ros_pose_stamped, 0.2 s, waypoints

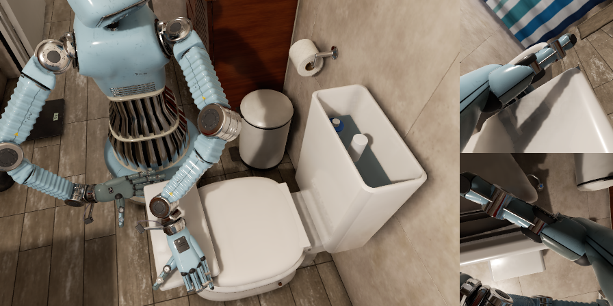R 462 -46 77, 71 39 59, -29 92 -25, 108, tips 123 35 39, 32 205 86, 5 221 85, -20 206 87, -43 176 76. L 747 77 26, 6 1 -100, -96 -27 -6, 0, tips 112 -93 55, 24 -105 127, 6 -110 127, -11 -118 124, -30 -152 106. Camera 1095 115 1083, -59 14 -80, 23 97 1
right_pose: {position: {x: 0.4618, y: -0.0460, z: 0.0767}, orientation: {x: -0.181, y: 0.414, z: 0.082, w: 0.888}}
right_gripper: {position: 0.1080}
right_thumb: {thumb_x: 0.1233, thumb_y: 0.0345, thumb_z: 0.0392}
right_index: {index_x: 0.0322, index_y: 0.2049, index_z: 0.0858}
right_middle: {middle_x: 0.0054, middle_y: 0.2210, middle_z: 0.0851}
right_ring: {ring_x: -0.0200, ring_y: 0.2061, ring_z: 0.0875}
right_little: {little_x: -0.0425, little_y: 0.1763, little_z: 0.0760}
left_pose: {position: {x: 0.7475, y: 0.0772, z: 0.0257}, orientation: {x: -0.795, y: 0.605, z: -0.019, w: 0.024}}
left_gripper: {position: 0.0000}
left_thumb: {thumb_x: 0.1123, thumb_y: -0.0925, thumb_z: 0.0551}
left_index: {index_x: 0.0242, index_y: -0.1055, index_z: 0.1270}
left_middle: {middle_x: 0.0065, middle_y: -0.1105, middle_z: 0.1275}
left_ring: {ring_x: -0.0113, ring_y: -0.1175, ring_z: 0.1238}
left_little: {little_x: -0.0299, little_y: -0.1519, little_z: 0.1063}

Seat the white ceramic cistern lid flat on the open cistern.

right_pose: {position: {x: 0.4665, y: -0.0457, z: 0.0859}, orientation: {x: -0.158, y: 0.415, z: 0.077, w: 0.893}}
right_thumb: {thumb_x: 0.1233, thumb_y: 0.0340, thumb_z: 0.0391}
right_index: {index_x: 0.0212, index_y: 0.1995, index_z: 0.0947}
right_middle: {middle_x: 0.0055, middle_y: 0.2136, middle_z: 0.0980}
right_ring: {ring_x: -0.0201, ring_y: 0.2066, ring_z: 0.0870}
left_pose: {position: {x: 0.7473, y: 0.0760, z: 0.0323}, orientation: {x: -0.797, y: 0.603, z: -0.020, w: 0.030}}
left_gripper: {position: 0.0004}
left_thumb: {thumb_x: 0.1124, thumb_y: -0.0925, thumb_z: 0.0552}
left_index: {index_x: 0.0242, index_y: -0.1054, index_z: 0.1268}
left_middle: {middle_x: 0.0065, middle_y: -0.1106, middle_z: 0.1275}
left_ring: {ring_x: -0.0122, ring_y: -0.1113, ring_z: 0.1218}
left_little: {little_x: -0.0280, little_y: -0.1541, little_z: 0.1042}
